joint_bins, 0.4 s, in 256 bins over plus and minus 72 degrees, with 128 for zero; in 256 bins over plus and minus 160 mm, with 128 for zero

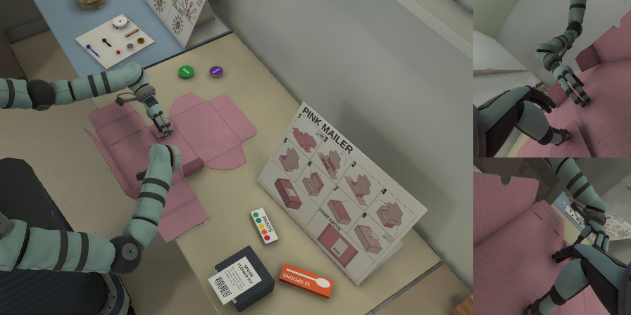R joints 51 32 -48 82 93 -68 -17, 509 -48 13, 2 3 -100, 22 97 4, 81, tips 13 -11 102, 18 89 104, 4 90 105. L joints 51 14 -10 47 117 -88 -61, 573 40 42, 5 -55 -84, -7 83 -55, 43, tips 13 -12 105, 18 -67 105, 4 -68 105. Torso joints 248. Base. Camera 289 -825 1207, 30 47 -83, 84 -54 0

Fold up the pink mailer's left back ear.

128 128 128 128 128 128 128 233 128 128 128 128 128 128 128 128 128 127 131 127 139 130 126 138 136 128 128 128 128 128 128 128 128 128 128 128 128 128
